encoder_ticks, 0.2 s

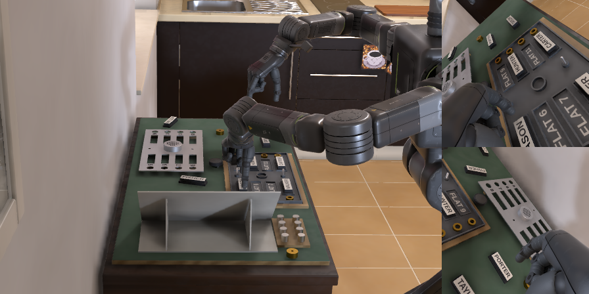R joints 89 83 -84 126 79 -57 21, 406 -297 145, 0 0 -100, 90 43 0, 50, tips 15 2 124, 15 91 125, 6 44 74, -10 40 66, -21 39 60. L joints 84 36 -92 88 109 -55 -46, 481 65 57, 0 0 -100, -1 100 0, 51, tips 15 -2 125, 15 -92 125, 6 -44 74, -10 -40 66, -21 -39 59. Torso joints 283. Base. Camera 607 1761 804, -4 -93 -37, -100 3 3
3059,2992,1092,3481,2944,1400,2286,50,15,2,124,15,91,125,6,44,74,-10,40,66,-21,39,60,3007,2455,1005,3055,3288,1424,1525,51,15,-2,125,15,-92,125,6,-44,74,-10,-40,66,-21,-39,59,283,0,0,2048

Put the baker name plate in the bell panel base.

3059,2992,1092,3481,2943,1400,2286,50,15,3,124,15,91,125,6,43,74,-10,40,66,-21,39,60,3023,2461,1014,3058,3291,1410,1535,40,15,-11,125,15,-82,125,6,-43,74,-10,-40,65,-21,-39,59,283,0,0,2048
